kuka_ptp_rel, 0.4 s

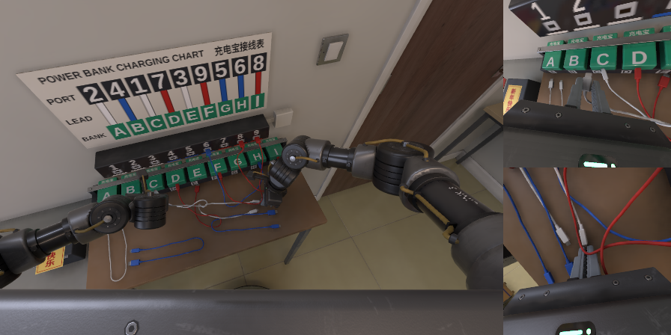R joints 59 13 -95 74 -56 -18 54, 480 -45 16, 0 25 -97, 100 -1 0, 3. L joints 24 46 -62 118 -22 -99 87, 448 345 114, 53 48 -70, 22 -87 -44, 18. Torso joints 937. Base. Head 0 56. Camera 121 0 771, 56 0 -83, 0 -100 0

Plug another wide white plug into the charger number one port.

R: PTP_REL {A1 0.00, A2 0.05, A3 0.00, A4 0.00, A5 0.03, A6 0.04, A7 -0.05}
R: GRIP(0.0)
L: PTP_REL {A1 -3.32, A2 2.41, A3 6.44, A4 1.71, A5 3.64, A6 0.68, A7 -6.95}
L: GRIP(9.6)
